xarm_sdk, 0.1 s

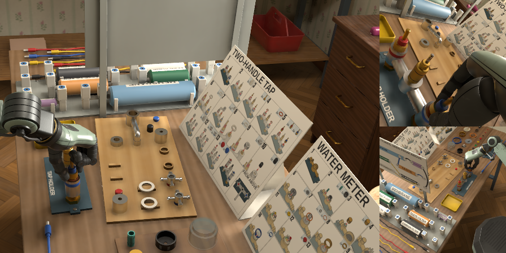R 476 66 100, 3 3 -100, 70 72 5, 11, tips 20 34 149, 21 74 150, 8 54 84, -13 50 74. Base. Camera 620 -978 929, 10 83 -55, 99 -6 9
arm.set_servo_cartesian([475.5, 66.3, 99.7, 177.3, 0.2, 135.7])
arm.set_gripper_position(78)
arm.move_thumb(20.2, 34.3, 149.0)
arm.move_index(21.3, 74.3, 150.4)
arm.move_middle(8.2, 53.7, 83.9)
arm.move_ring(-13.4, 50.1, 74.4)
base.move(0.0, 0.0, 0.0)

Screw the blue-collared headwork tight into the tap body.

arm.set_servo_cartesian([475.4, 66.5, 99.9, 177.3, 0.2, 135.7])
arm.set_gripper_position(117)
arm.move_thumb(21.2, 30.3, 149.0)
arm.move_index(20.3, 79.3, 150.4)
arm.move_middle(8.2, 53.6, 83.9)
arm.move_ring(-13.4, 50.1, 74.5)
base.move(-0.2, 0.0, 0.0)
